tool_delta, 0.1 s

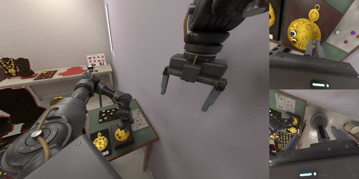R 147 178 215, 0 100 0, 78 0 -62, 110. L -62 649 393, 0 100 0, 82 0 57, 12. Base. Camera 716, 0 56 83, 100 0 0

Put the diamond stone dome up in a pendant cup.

R500500500 L500500503500500500510 B500500500
